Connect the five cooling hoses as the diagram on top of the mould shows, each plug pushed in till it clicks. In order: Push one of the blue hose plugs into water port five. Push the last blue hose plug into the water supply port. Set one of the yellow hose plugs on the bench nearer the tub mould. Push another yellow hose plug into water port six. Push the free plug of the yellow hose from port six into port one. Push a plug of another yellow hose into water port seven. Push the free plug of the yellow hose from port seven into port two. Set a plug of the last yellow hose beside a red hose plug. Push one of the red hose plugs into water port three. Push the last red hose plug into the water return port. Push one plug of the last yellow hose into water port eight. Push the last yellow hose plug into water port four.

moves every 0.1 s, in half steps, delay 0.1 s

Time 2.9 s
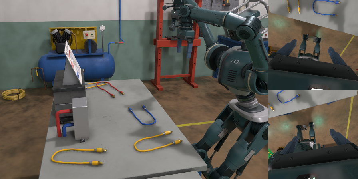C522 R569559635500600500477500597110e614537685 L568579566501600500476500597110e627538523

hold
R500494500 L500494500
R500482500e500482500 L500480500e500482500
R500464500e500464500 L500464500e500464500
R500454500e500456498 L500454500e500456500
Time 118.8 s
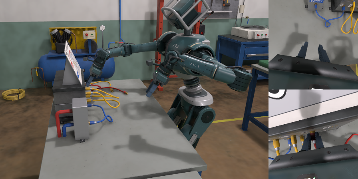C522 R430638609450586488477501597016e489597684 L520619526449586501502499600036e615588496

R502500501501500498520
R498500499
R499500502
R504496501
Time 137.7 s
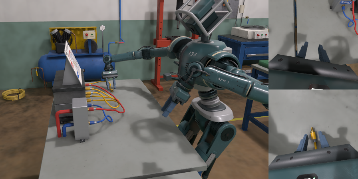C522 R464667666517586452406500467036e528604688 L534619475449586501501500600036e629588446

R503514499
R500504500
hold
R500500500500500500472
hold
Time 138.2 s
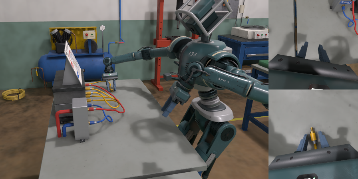C522 R464669665517586452406500467036e528604688 L534619475449586501501500600036e629588446

hold
hold
hold
hold
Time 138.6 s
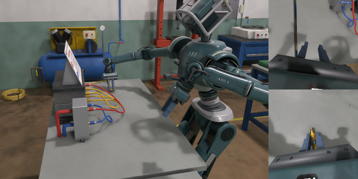C522 R464669665517586452406500467016e528604688 L534619475449586501501500600036e629588446

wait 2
R498480499
R497456497500504500500
R492436487500516500500
R485424474500532500500
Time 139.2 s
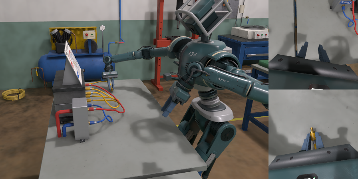C522 R464665665516586452405500468016e529603689 L534619475449586501501500600036e629588446

R477424461500546500500
R472432451498558499500
R469456446498564499500
R467476447498566499500
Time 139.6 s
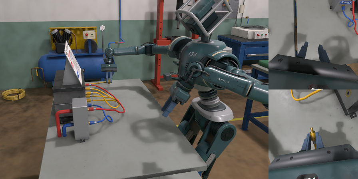C522 R459650657500586449400500500016e534598694 L534619475449586501501500600036e629588446

R466490449498566499500
R467498452498566499500e501492503
R469500452498568499500e494492498
R469500452500568500500
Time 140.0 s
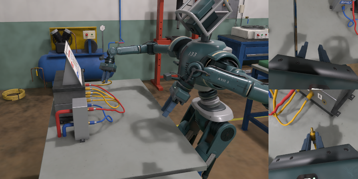C522 R452647646475586455412500548016e536596696 L534619475449586501501500600036e629588446

R472500451501566498500
R471500453498566499500
R470506455498566499500
R473514460498562499500
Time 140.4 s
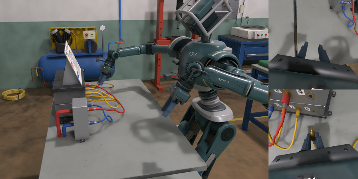C522 R446647635457586472445500584016e532597693 L534619475449586501501500600036e629588446

R470532469500544500500
R466548481500524500500
R464544488
R467526491
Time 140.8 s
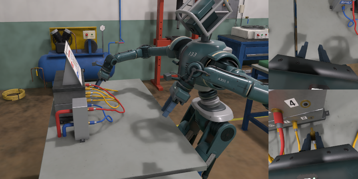C522 R439653628450586487475500597016e523601684 L534619475449586501501500600036e629588446

R480510496
R494502498
hold
hold
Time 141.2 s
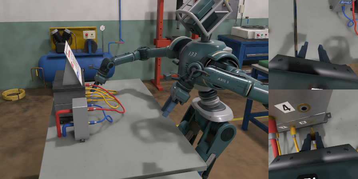C522 R434657627450586488476500597016e520603681 L534619475449586501501500600036e629588446

R489500501499502502500
R479500500
R478500497
R482500496
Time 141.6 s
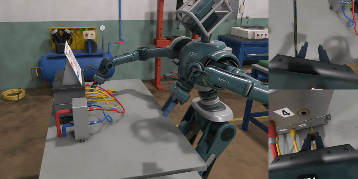C522 R432657627449585488477500597016e519604679 L534619475449586501501500600036e629588446

R484500497499500502500
R487498496e490494491
R486498498
R485500495
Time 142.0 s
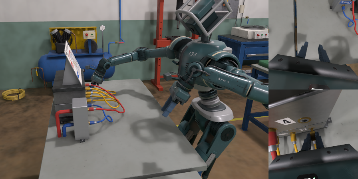C522 R429657626449585488477500597016e518603677 L534619475449586501501500600036e629588446

R478500495
R475500494
R473500493
R469500492
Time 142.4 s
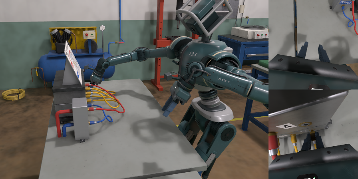C522 R427657626451586488477500597016e516603675 L535619476449586501501500600036e629588446

R467500492
R464502493
hold
R473500493
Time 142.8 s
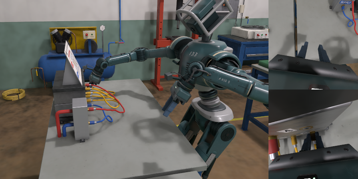C522 R426657626452587489477500597016e515603673 L535618476449586501501500600036e629588446

R482500496
R492500498
R500500500
R506500500
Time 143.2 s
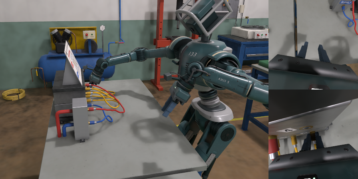C522 R426657626450586488477500597016e515603674 L534619475449586501501500600036e629588446

R506500500
hold
hold
R503500499500500500520
R498500499
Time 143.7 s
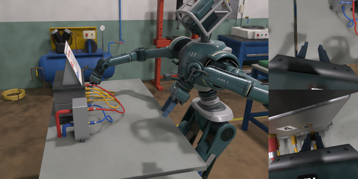C522 R426657626449585488477500597016e516604675 L534619475449586501501500600036e629588446

R500500500
R504496501
R518482504
R526464510500502500500
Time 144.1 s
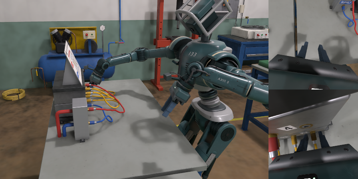C522 R426656626449585488477500597036e516604675 L534619475449586501501500600036e629588446

R526454529500508500500
R516456554501516498500
R502472587501528498500
R490490615499538497500e522484528
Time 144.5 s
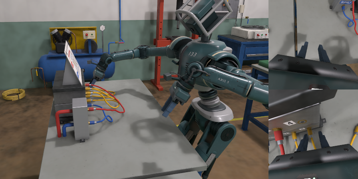C522 R431648632448585491483500599036e520600681 L534619475449586501501500600036e629588446

R486500628499544497500e518486523
R486502628501544498500e515490518
R487504626501544496500
R487506620499542497500
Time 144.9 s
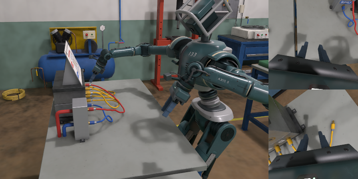C522 R429647658449586507514500599036e525597687 L534619475449586501501500600036e629589446

R490526589500532500500
R494548557501520498500
R498554525501510498500
R500544506
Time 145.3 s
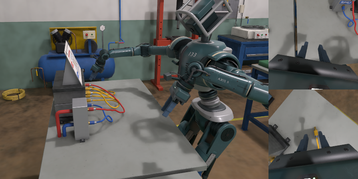C522 R426652678454587518538500593036e525599686 L534619475449586501501500600036e629589446

R500526500
hold
hold
hold
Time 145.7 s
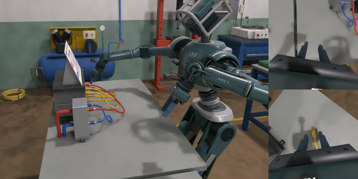C522 R426658679454587519539500592036e524601685 L534619475449586501501500600036e629589446

R496514501
R491530503
R490540505
R491540503
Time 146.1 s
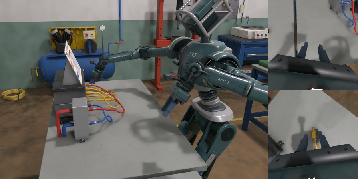C522 R425662680454587519539500592036e523602684 L534619475449586501501500600036e629589446

R496534501
R497524501
R500512500
R500504500
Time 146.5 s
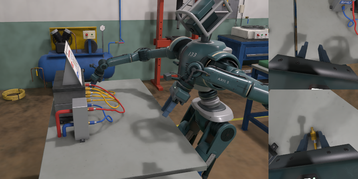C522 R424669680454587519539500592036e522605682 L534619475449586501501500600036e629589446

hold
R501500503500502500472
hold
hold
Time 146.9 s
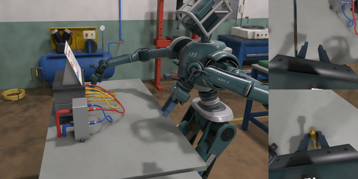C522 R424669680454587519539500592030e522606681 L534619475449586501501500600036e629589446

hold
hold
hold
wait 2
R509480492500498500500
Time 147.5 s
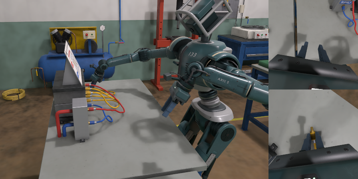C522 R424669680454587520540500592016e522606682 L534619475449586501501500600036e629589446

R520460483500496500500e517478524
R527448462500488500500e524470531
R528446440500480500500
R527442416500472500500
